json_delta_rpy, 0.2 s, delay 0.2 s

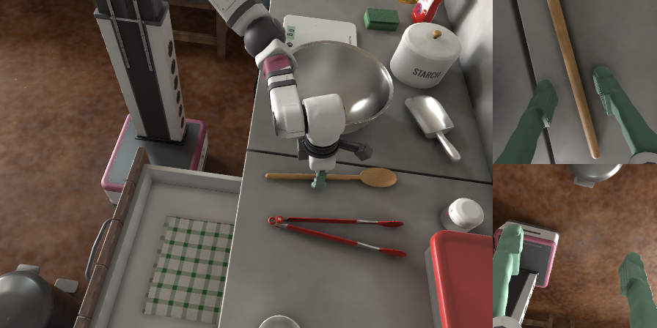R 562 -212 864, 0 0 -100, 0 -100 0, 100. L 405 582 901, -8 16 -98, 99 14 -6, 40. Camera 829 445 1572, -53 -3 -85, -13 99 5

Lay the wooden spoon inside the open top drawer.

{"left": {"position": {"x": -0.2, "y": 0.1, "z": -4.8}}}
